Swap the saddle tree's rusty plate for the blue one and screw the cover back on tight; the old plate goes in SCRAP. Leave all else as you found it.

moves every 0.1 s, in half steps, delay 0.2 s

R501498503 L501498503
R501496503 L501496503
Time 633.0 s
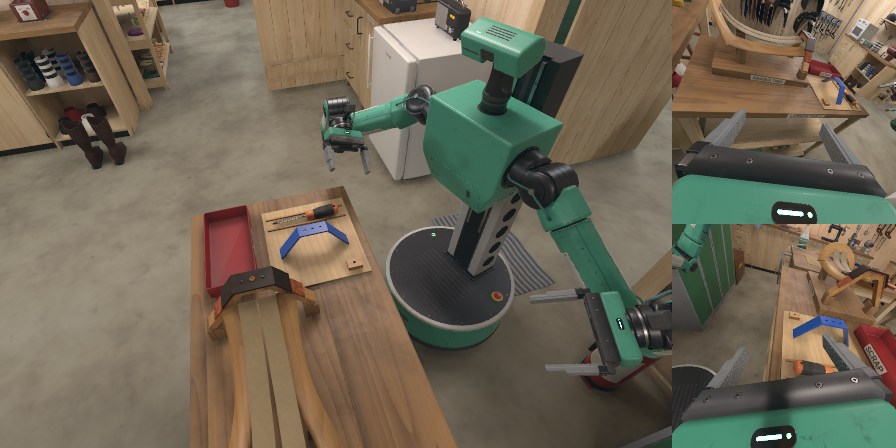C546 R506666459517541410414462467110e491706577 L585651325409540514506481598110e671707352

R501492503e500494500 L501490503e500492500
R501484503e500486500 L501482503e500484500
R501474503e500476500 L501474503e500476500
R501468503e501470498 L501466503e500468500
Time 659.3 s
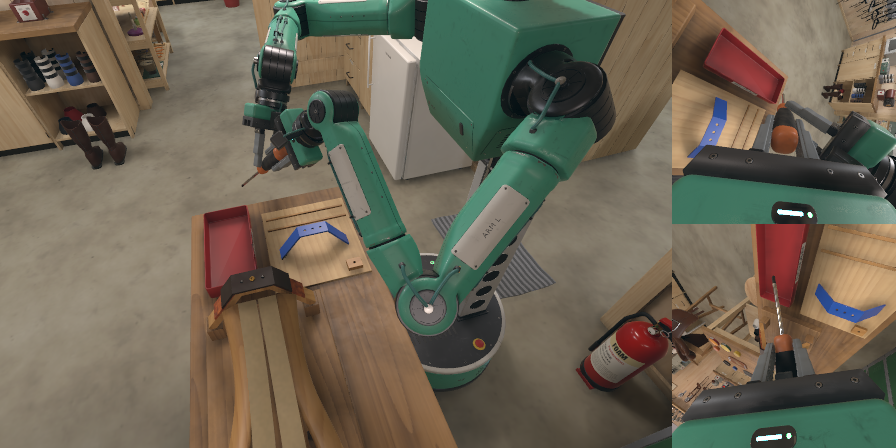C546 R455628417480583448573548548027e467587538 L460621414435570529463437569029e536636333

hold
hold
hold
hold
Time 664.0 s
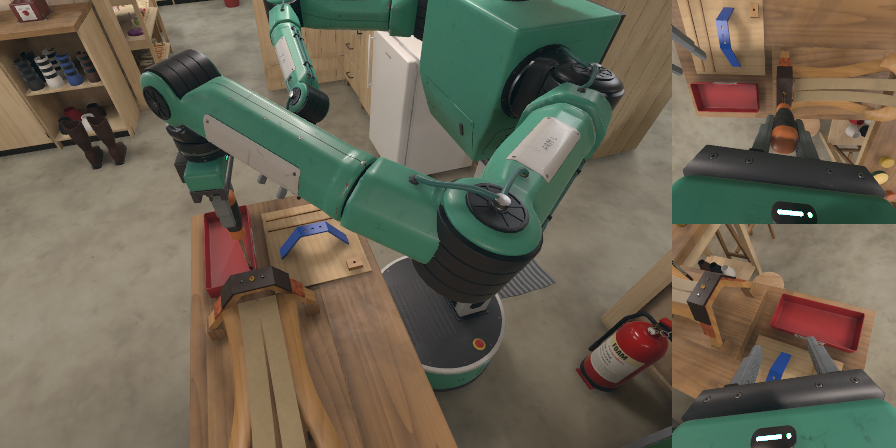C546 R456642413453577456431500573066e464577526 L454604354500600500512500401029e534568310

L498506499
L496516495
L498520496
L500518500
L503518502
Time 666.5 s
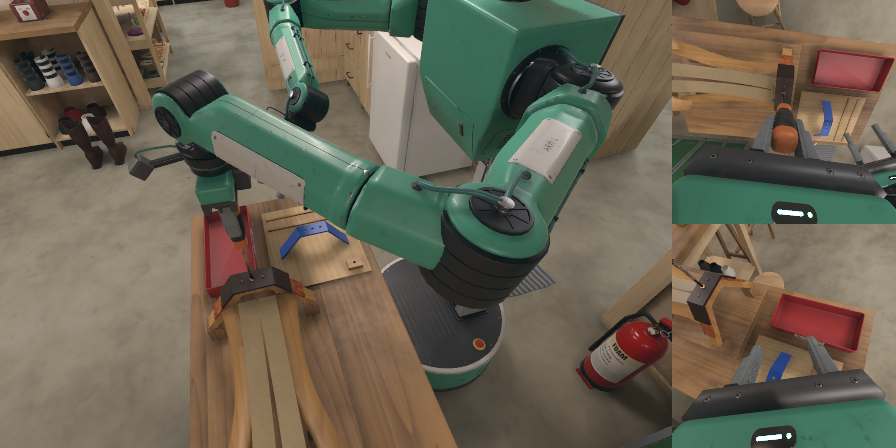C546 R456642413453577456431500573066e464577526 L454610354499600500470499595029e535569309

L500502504499384497500
L499502502499384497500
L499502502499386497500
L500502500498386499500
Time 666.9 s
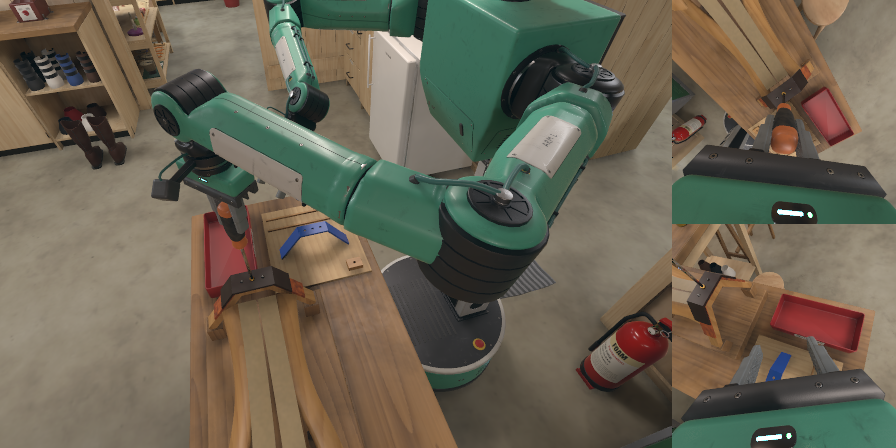C546 R456642413453577456431500573066e464577526 L453610355499600500409500541029e535567310

L502500501498392499500e498492503
L502492501500432500500
L503486502501482498500
L503484502501542498500
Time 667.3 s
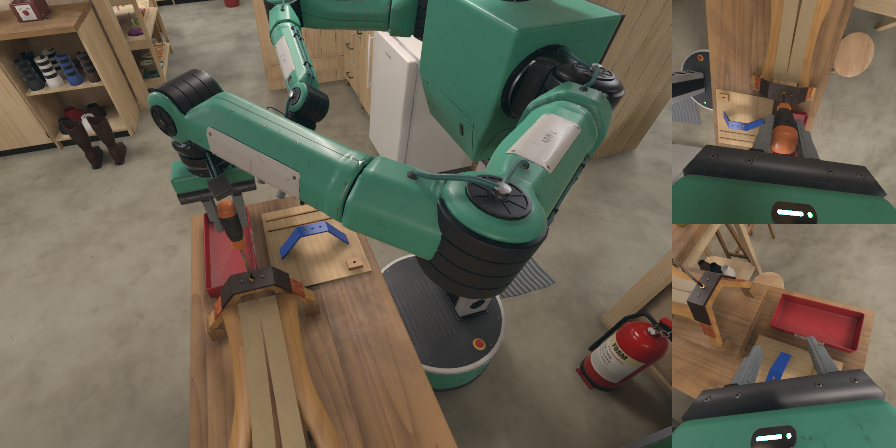C546 R456642413453577456431500573066e464577526 L453610355499600500406499466029e534566310

L505490503500588500500
L507496504502610501500
L505498503502614501500
L506496501500614500500
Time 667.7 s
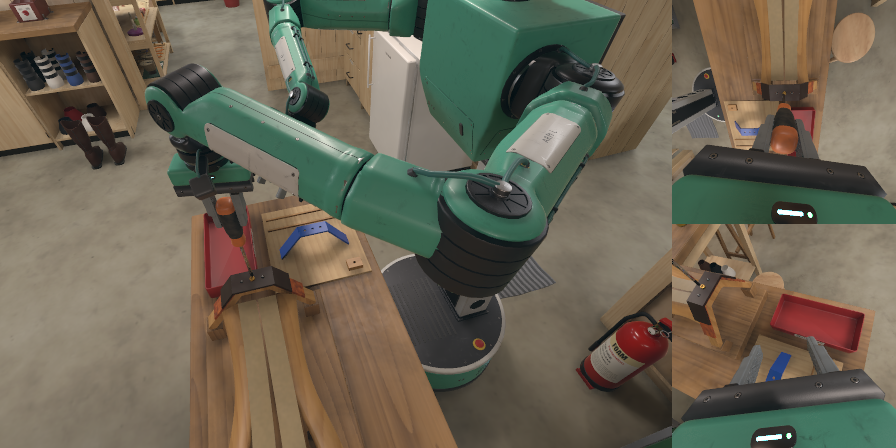C546 R456642413453577456431500573066e464577526 L453608355500600500400500503029e534566310

L506496501500616500500
L506498501502616501500
L506498499502614501500e500500500
L506498499502614501500
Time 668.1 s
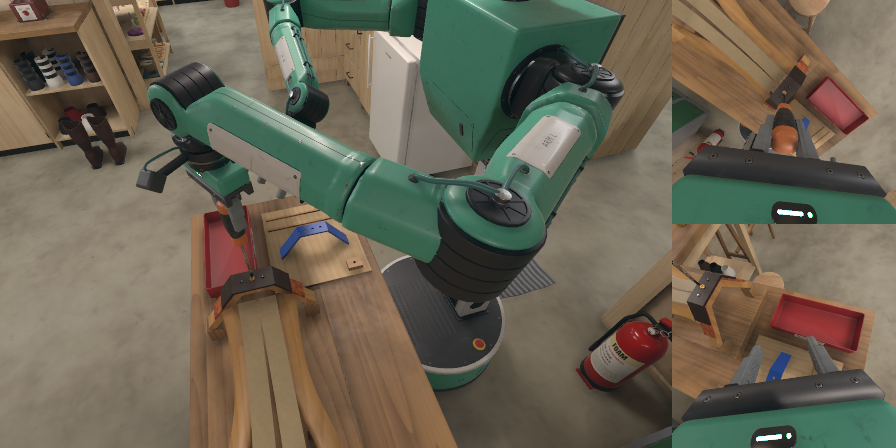C546 R456642413453577456431500573066e464577526 L454608355500600500435500576029e534567310

L504496498500614500500
L504498498500614500500
L501498498501616498500
L501498498503616499500
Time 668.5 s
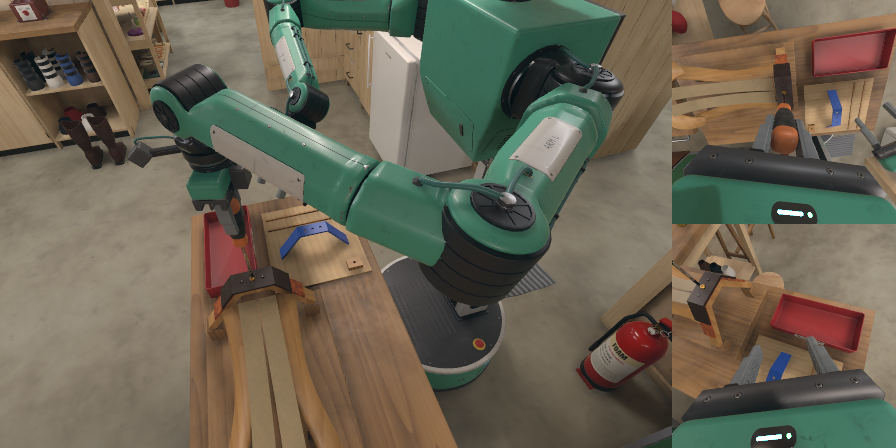C546 R456642413453577456431500573066e464577526 L455608354500600500513500599029e535568309

L501498498502616501500
L501496498502616501500
L500496500500614500500e495500504
L499498502500614500500
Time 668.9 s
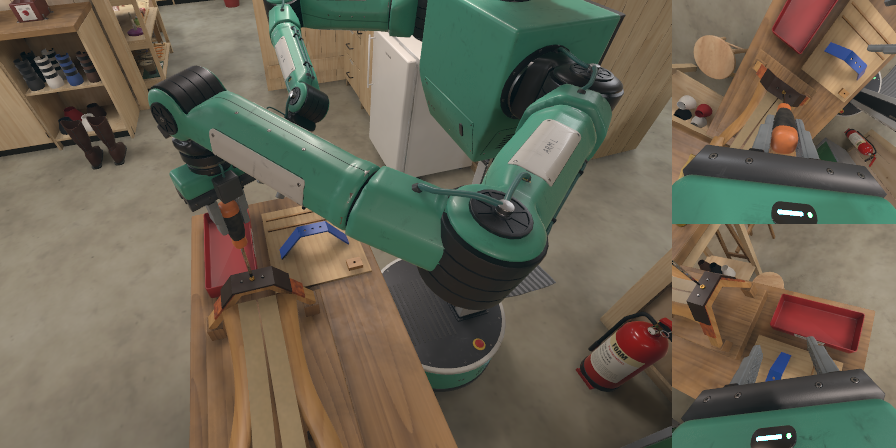C546 R456642413453577456431500573066e464577526 L454608353500600500582500557029e535569309

L499498502500616500500
L499498502503616499500
L499498502503616499500
L499498502500614500500
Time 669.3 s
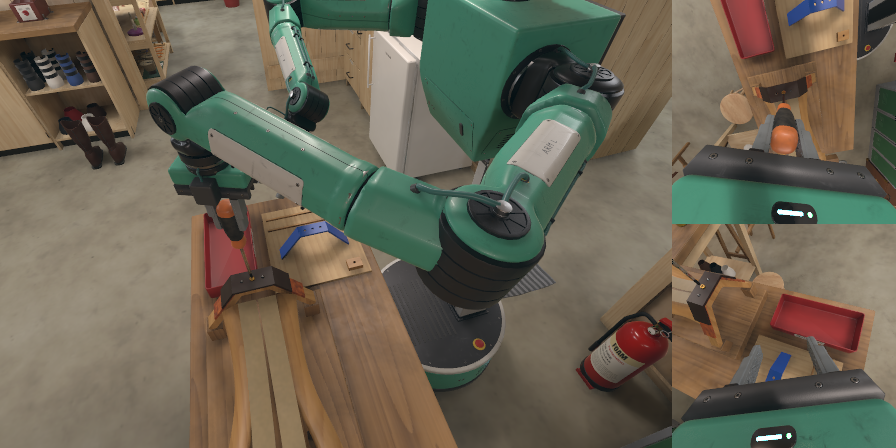C546 R456642413453577456431500573066e464577526 L454608353500600500597500477029e535570309

L498496503500614500500e490498508
L500496504500614500500
L500496504502608501500
L502498504500570500500
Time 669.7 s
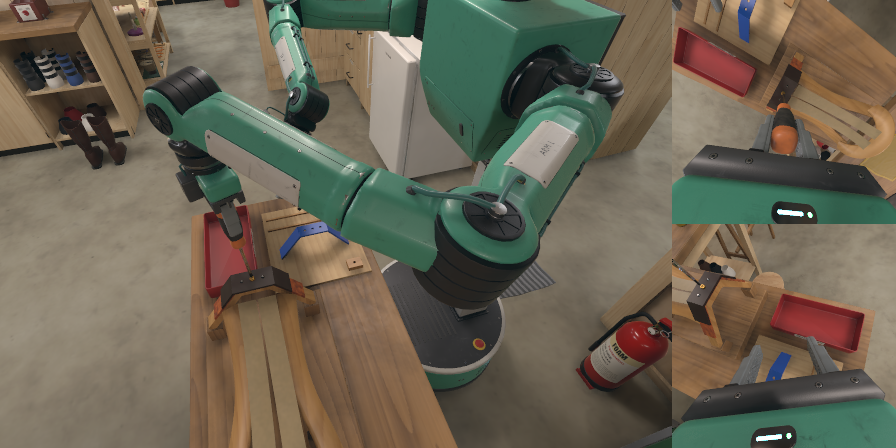C546 R456642413453577456431500573066e464577526 L453608353500600500548500412029e534571310

hold
L501498503500504500500
L501496503
hold
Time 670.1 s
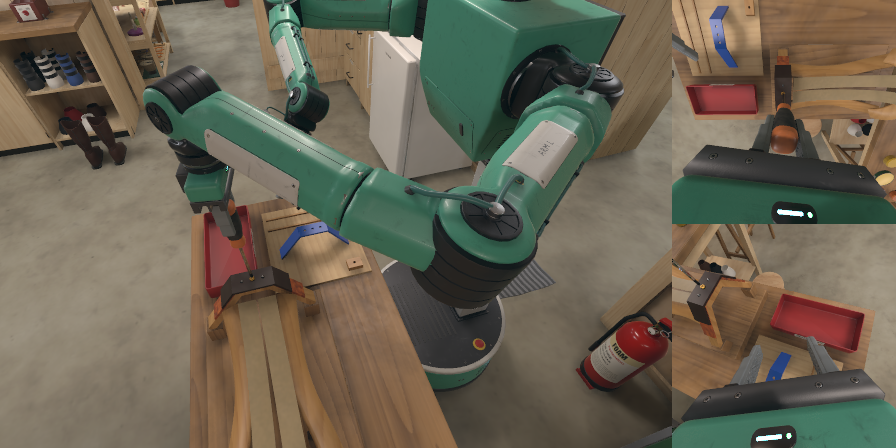C546 R456642413453577456431500573066e464577526 L453608353500600500509500400029e533571310

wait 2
L503506502
L503514502500494500500
L503512499500458500500
L503504499500418500500
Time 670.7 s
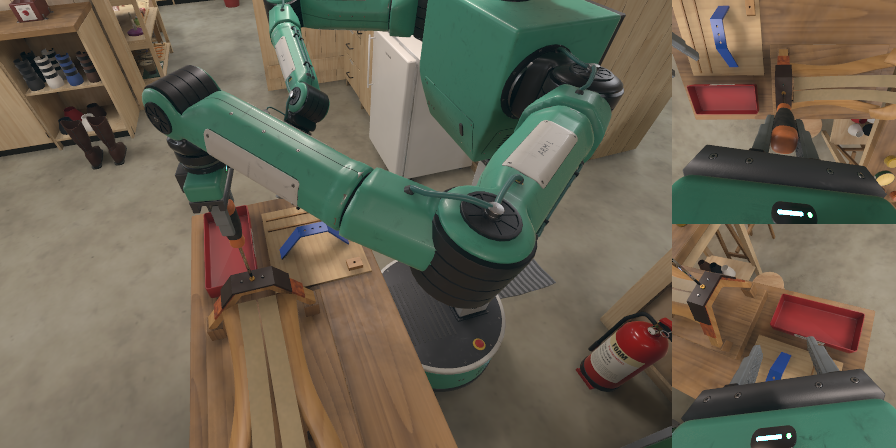C546 R456642413453577456431500573066e464577526 L453608353500600500509500400029e533571310

L506502499498398499500
L506502499498394499500e496496502
L506502499498392499500
L507502500498392499500
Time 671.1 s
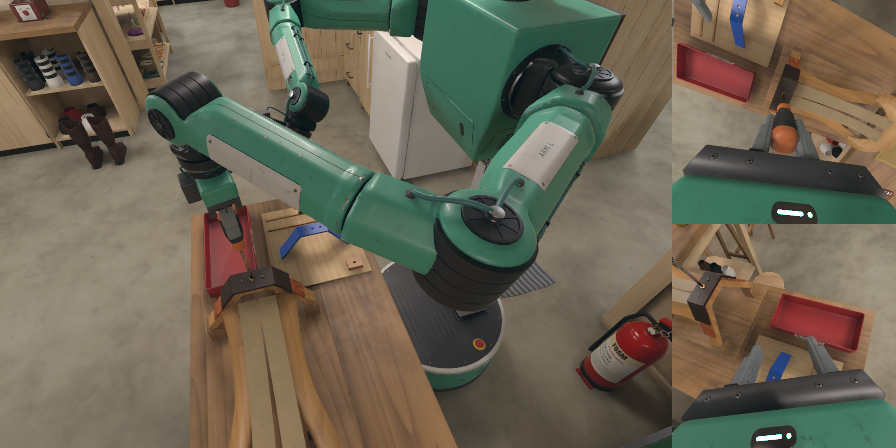C546 R456642413453577456431500573066e464577526 L453610353500600500554500416029e534572310

L506502501497394501500
L506502501498394499500
L506502501498392499500
L506502501498394499500e499494502
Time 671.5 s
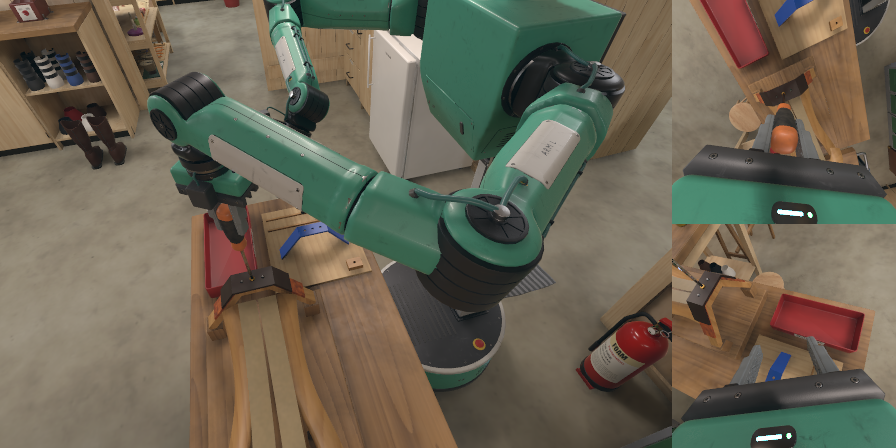C546 R456642413453577456431500573066e464577526 L454610353500600500598500478029e535571309

L505502503498394499500
L505502503498394499500
L504502505497394498500
L504502505497394498500
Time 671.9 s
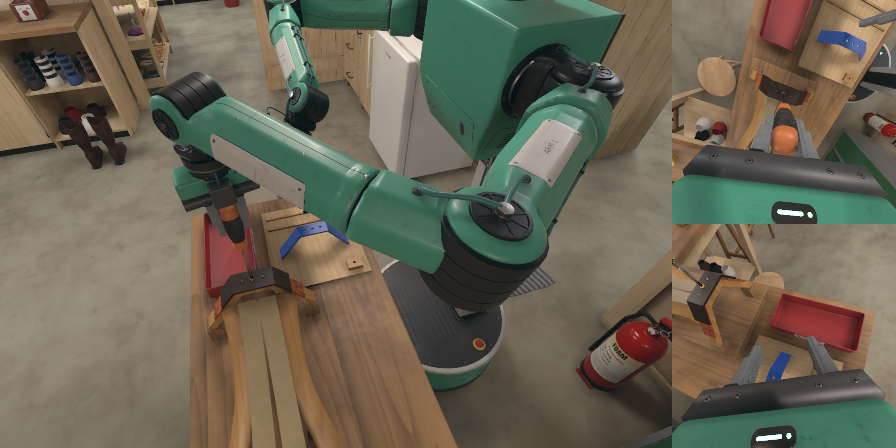C546 R456642413453577456431500573066e464577526 L454610353500600501585500553029e535570309

L504502505497394498500
L504502505498392499500
L504502505498392499500
L502502504498394499500e494492506
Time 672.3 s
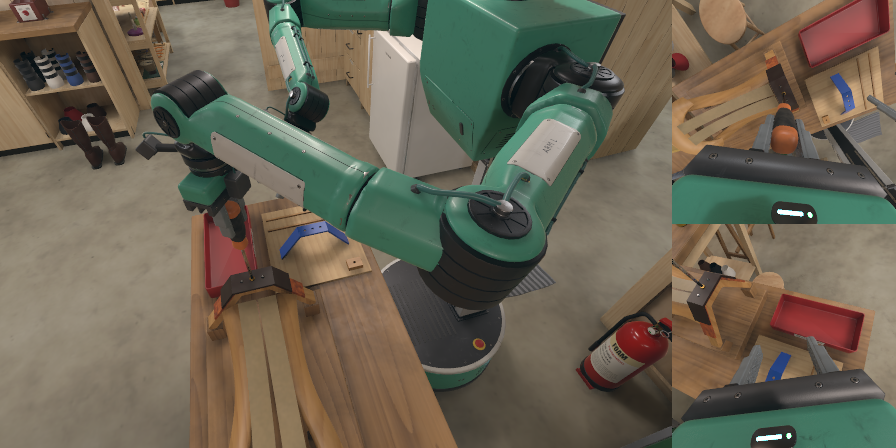C546 R456642413453577456431500573066e464577526 L454610354500600500524500597029e535570309

L502502504498394499500
L501502503499394497500
L501502503499394497500
L501502503499394497500
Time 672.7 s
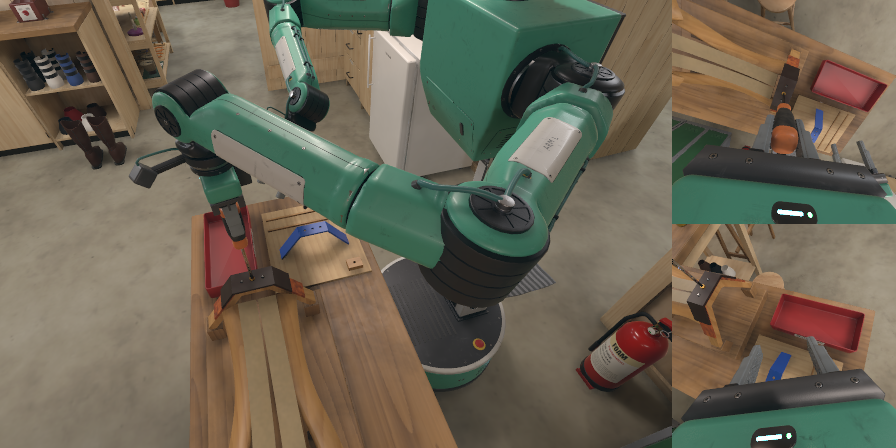C546 R456642413453577456431500573066e464577526 L454610354499600500449499586029e535568309

L501502503498392499500
L499502502499392497500
L499502502499394497500
L500502500499402497500e494494506
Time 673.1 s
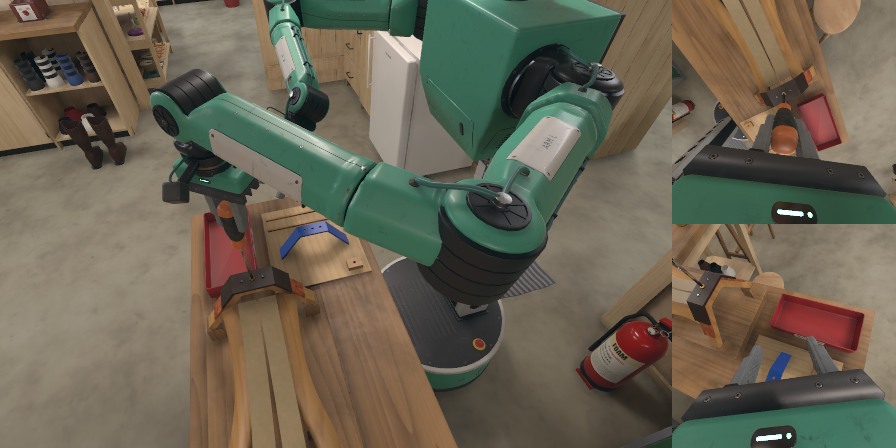C546 R456642413453577456431500573066e464577526 L453610355499600500403499526029e534568310

L502494501498436499500
L503486502500482500500
L505486503500542500500
L505490503500588500500
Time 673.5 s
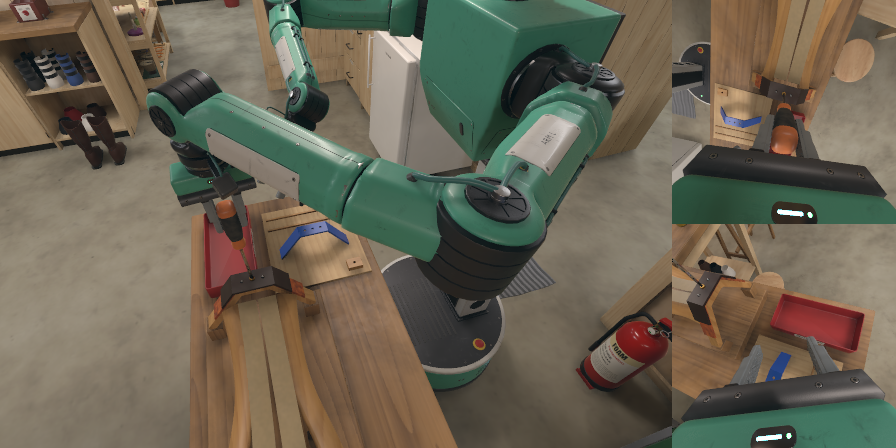C546 R456642413453577456431500573066e464577526 L453610354500600500408500462029e534567310

L505496503500610500500
L505498503501614498500
L506498501503616499500
L506498501502616501500
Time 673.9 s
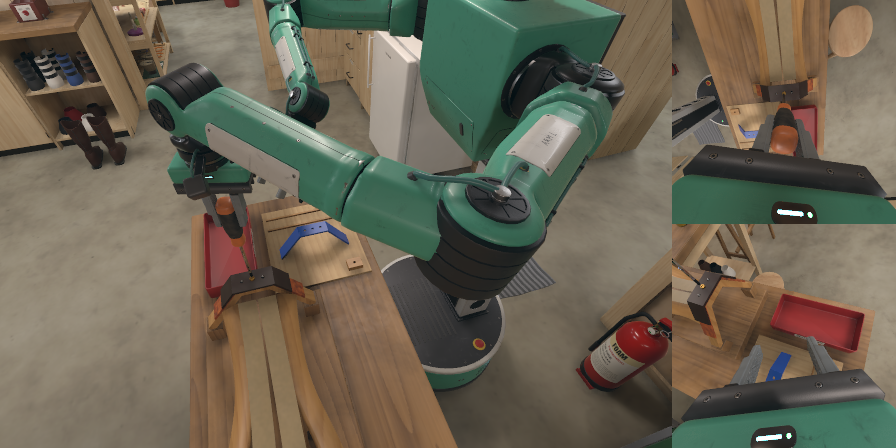C546 R456642413453577456431500573066e464577526 L453608355500600500401500512029e534567310

L507496500502616501500e500500500
L506496499500614500500
L504496498502614501500
L503498499502614501500
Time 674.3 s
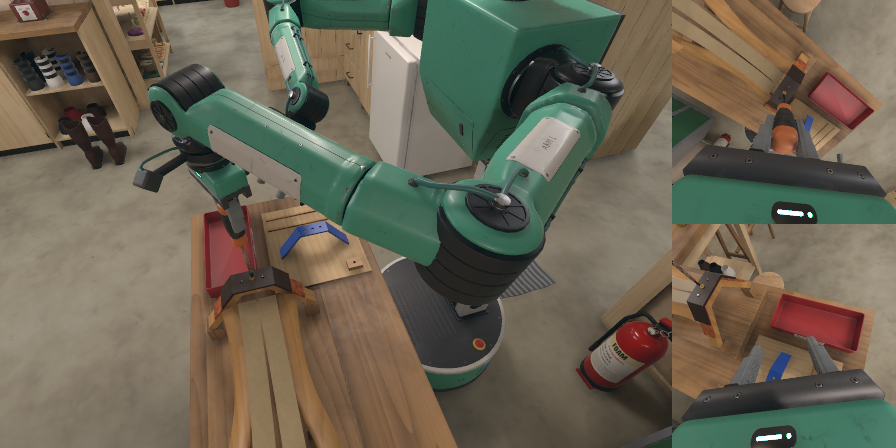C546 R456642413453577456431500573066e464577526 L454608354500600500442500582029e534568310

L503498499502616501500
L503498499500616500500
L503498499500614500500
L501498498501614498500
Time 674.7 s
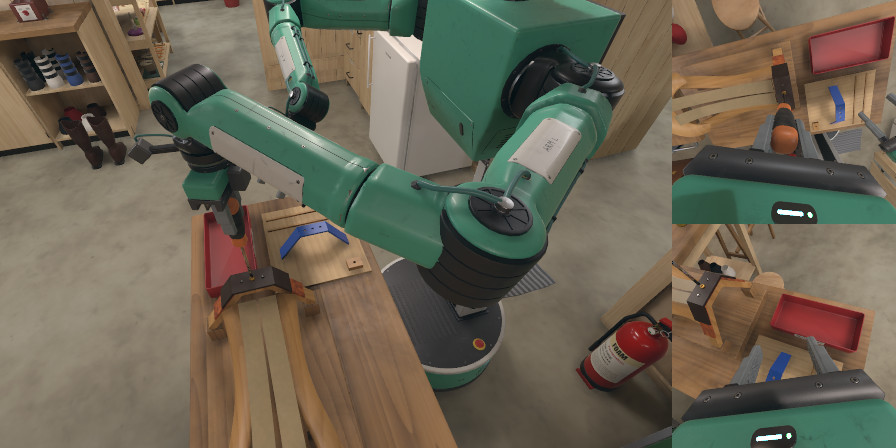C546 R456642413453577456431500573066e464577526 L454608354500600500522500598029e535569309

L501498498503616499500e495498504
L500498500502616501500
L500496500502616501500
L499496502500616500500
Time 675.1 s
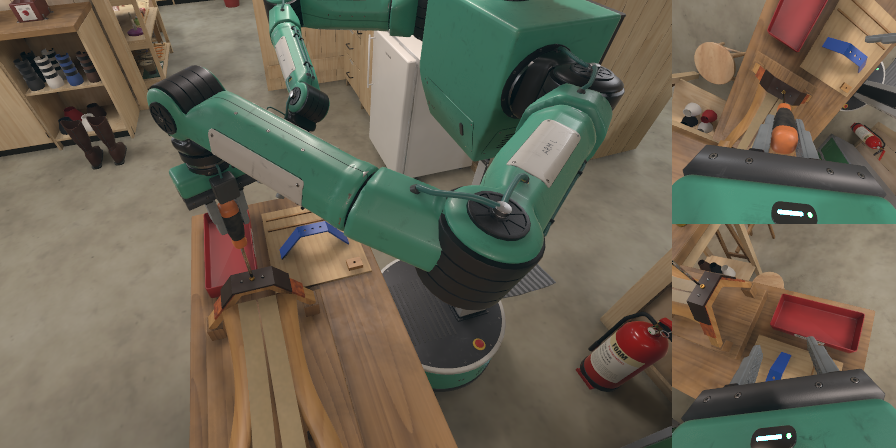C546 R456642413453577456431500573066e464577526 L454608353500600500587500549029e535570309

L499498502500614500500
L499498502500614500500
L498498503501616498500
L498496503503616499500
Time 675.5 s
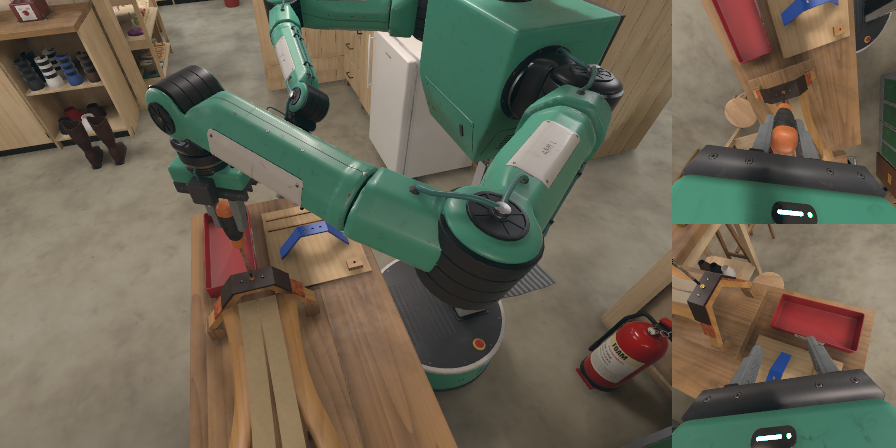C546 R456642413453577456431500573066e464577526 L454608353500600500598500478029e534570310

L500498504502614501500e495500504
L500498504502608501500
L502496504500570500500
hold
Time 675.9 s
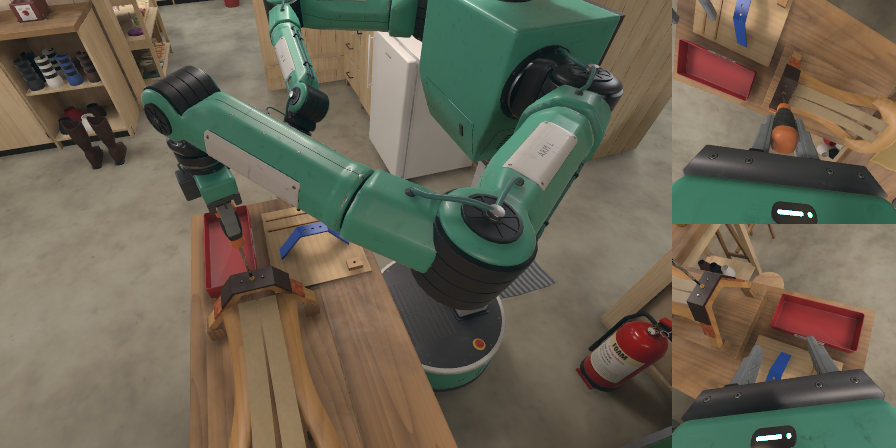C546 R456642413453577456431500573066e464577526 L453608353500600501540501409029e534571310

hold
L501498503500500500500
hold
hold
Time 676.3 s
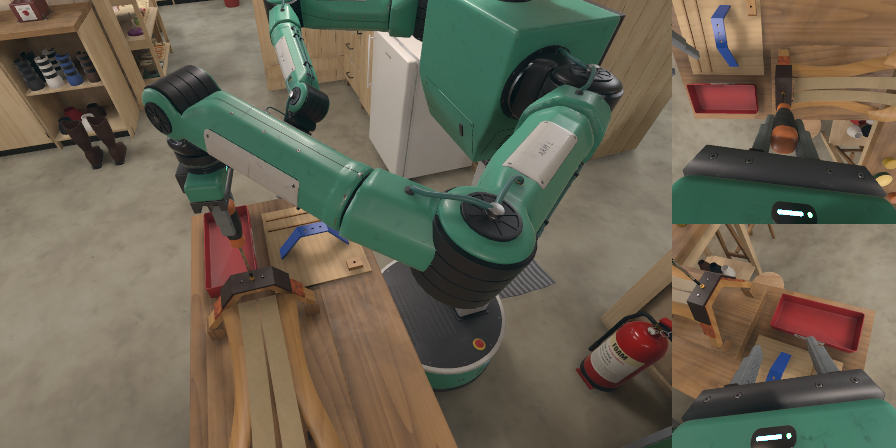C546 R456642413453577456431500573066e464577526 L453608353500600500511500401029e533571310

L503506502
L502512501499494502500
L503510499499454502500
L503504499500412500500
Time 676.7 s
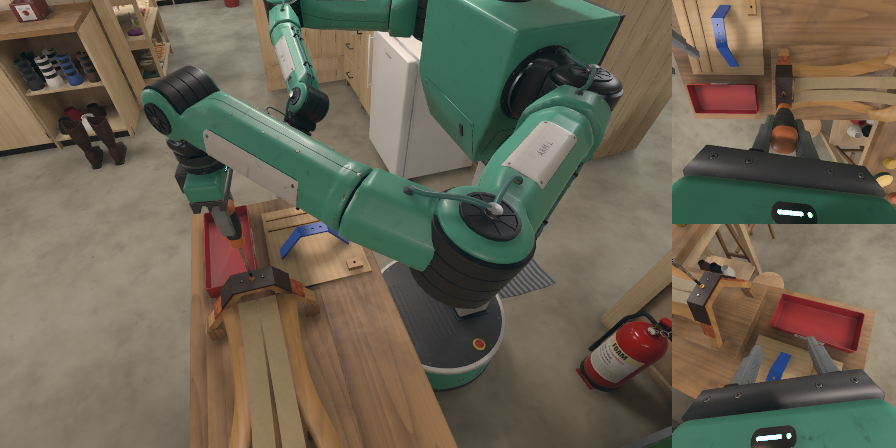C546 R456642413453577456431500573066e464577526 L453609353500600500511500401029e533571310

L504502498498390499500
L506502499498384499500
L506502499497382501500
L507502500497384501500e500496500
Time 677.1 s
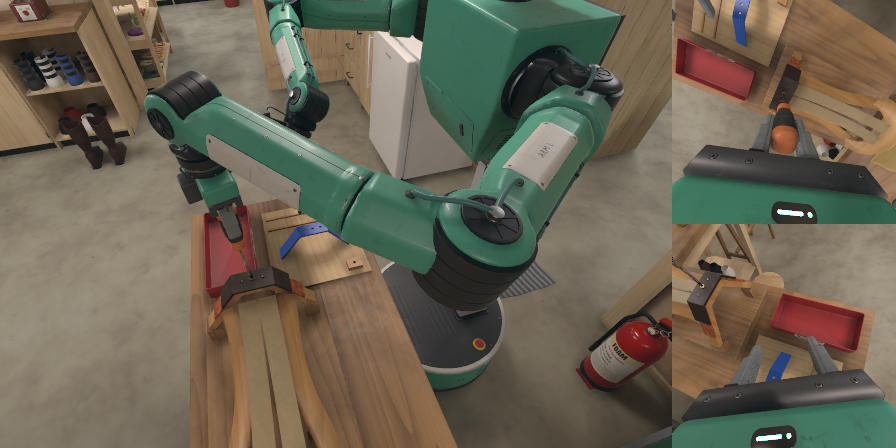C546 R456642413453577456431500573066e464577526 L453610353500600500550500413029e534572310

L507502500497384501500
L506502501498384499500
L506502501498384499500
L505502503498386499500
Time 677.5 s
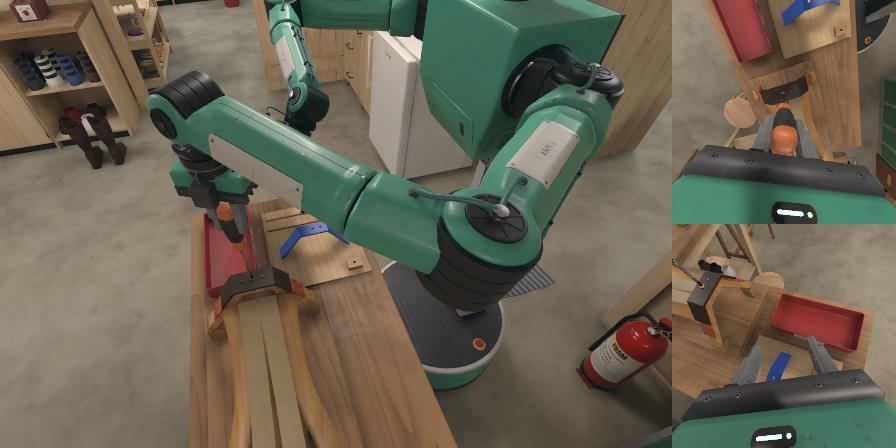C546 R456642413453577456431500573066e464577526 L454610353500600500599500490029e535571309

L505502503498386499500
L505502503498384499500e495494504
L504502505497384501500
L504502505497384501500
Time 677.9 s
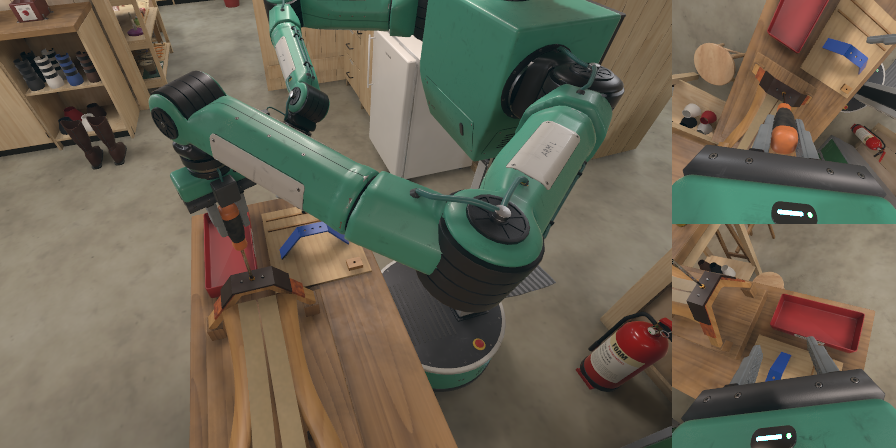C546 R456642413453577456431500573066e464577526 L454610353500600500575500567029e535571309

L503502507498384499500
L501502506498384499500
L501502506498386499500
L501502503498386499500
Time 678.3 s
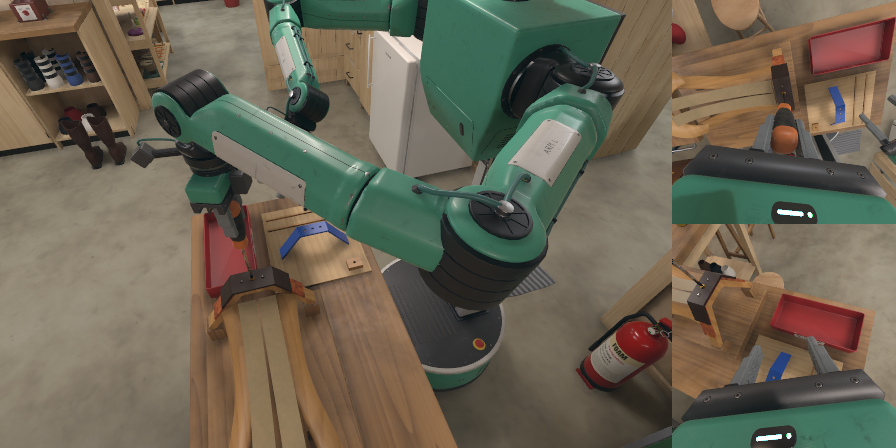C546 R456642413453577456431500573066e464577526 L454610354499600500500500600029e535570309

L501502503498384499500e494492506
L499502502498384499500
L499502502498384499500
L499502502498384499500
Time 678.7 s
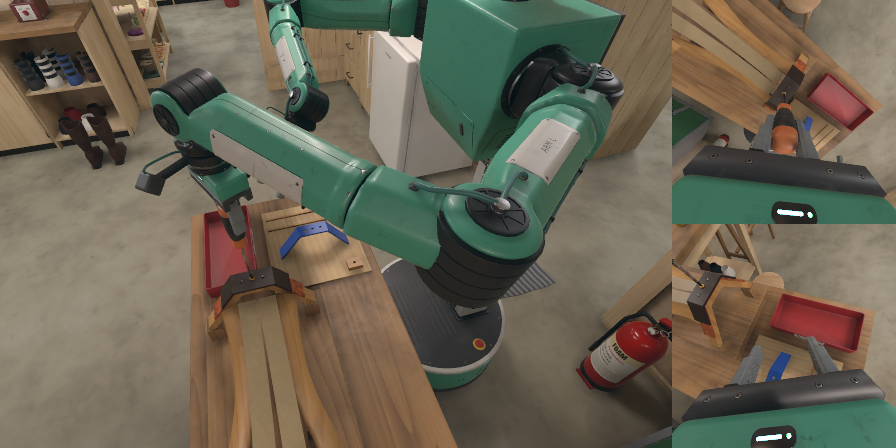C546 R456642413453577456431500573066e464577526 L454610355500600500426500567029e534569310

L499502502498384499500
L500502500498394499500
L500494500500432500500
L502486501500480500500
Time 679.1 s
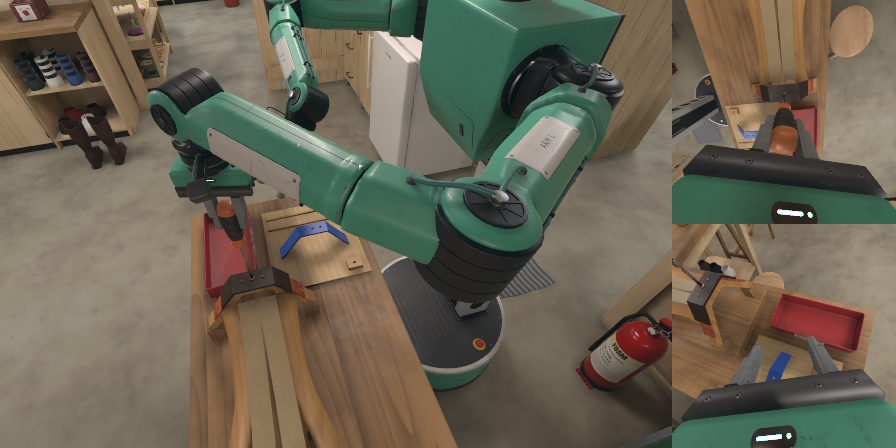C546 R456642413453577456431500573066e464577526 L453609355500600500401500490029e534568310

L503486502500540500500
L507492504500588500500
L507496504501610498500
L506496501502616501500e496498502
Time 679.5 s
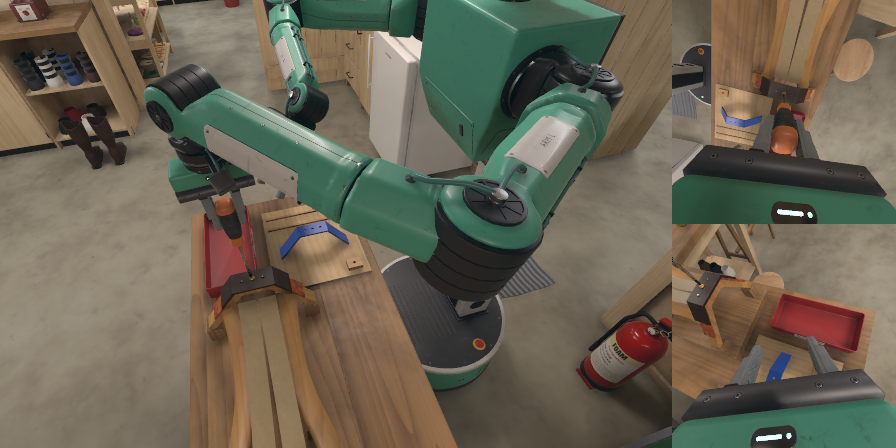C546 R456642413453577456431500573066e464577526 L453608354500600500404500473029e534567311

L506498501502616501500
L507498500502614501500
L507498500500614500500
L506496499500614500500
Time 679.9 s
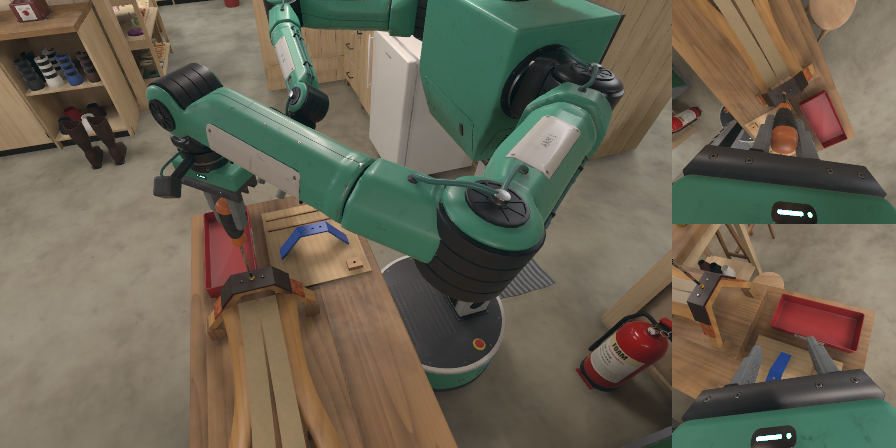C546 R456642413453577456431500573066e464577526 L454608355500600500414500552029e534568310

L503498499502616501500
L503498499503616499500
L504498498500614500500
L504498498500614500500
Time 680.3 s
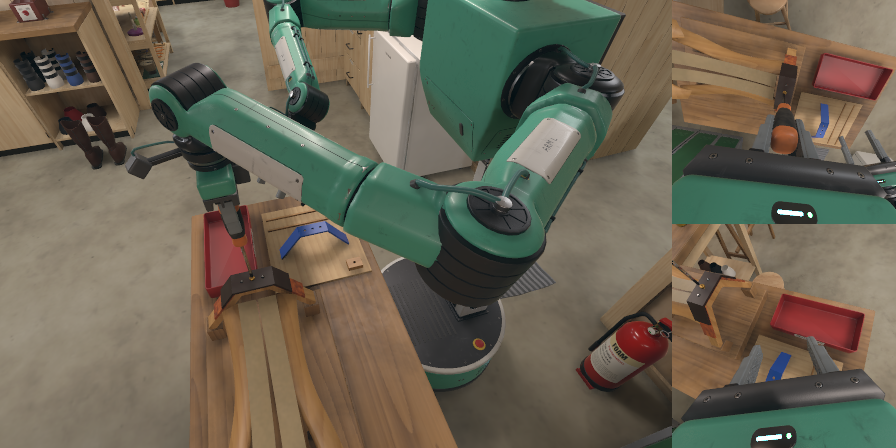C546 R456642413453577456431500573066e464577526 L454608354500600500481500598029e535569310

L501498498502616501500e496502502
L498496499503616499500
L500496500500616500500
L500498500500616500500
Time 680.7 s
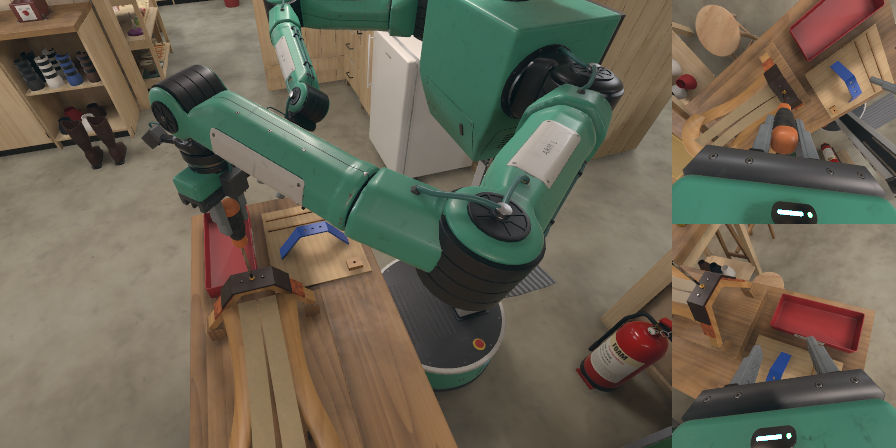C546 R456642413453577456431500573066e464577526 L454608353500600500560500580029e535570309

L500498500502614501500
L497496501503614499500
L499498502500614500500
L498498503500616500500e494498506
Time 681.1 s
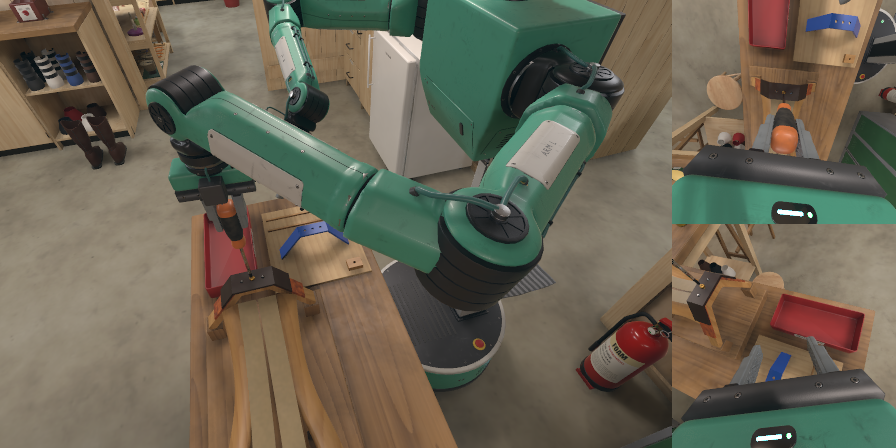C546 R456642413453577456431500573066e464577526 L454608353500600500600500509029e534571309

L498498503500616500500
L500496504503614499500
L500496504502614501500
L500498504500608500500
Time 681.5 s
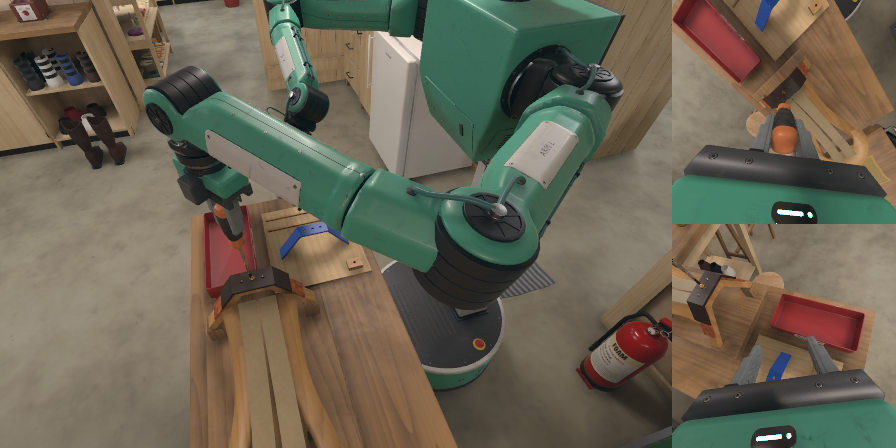C546 R456642413453577456431500573066e464577526 L453608353500600500573500432029e534571310

L502498504500570500500
hold
L503498502500504500500
hold
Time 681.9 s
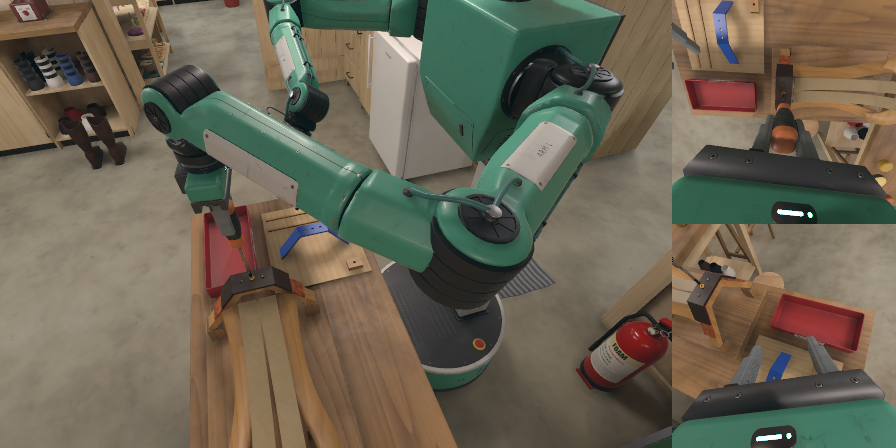C546 R456642413453577456431500573066e464577526 L452608353500600500512500401029e533572311

hold
L501504503
L501512503500494500500
L504510500500458500500
L506502499499418502500
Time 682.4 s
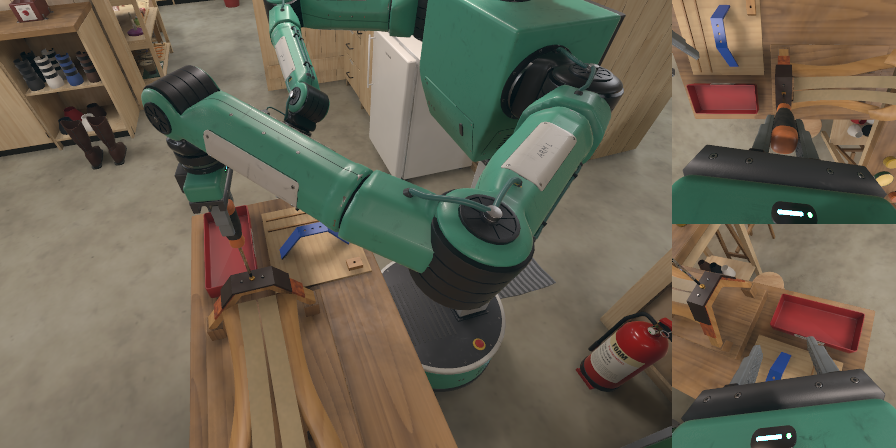C546 R456642413453577456431500573066e464577526 L452608353500600500510500401029e533572310

L506502499498398499500e499494502
L504500498498392499500
L506502499498392499500
L506502499498394499500
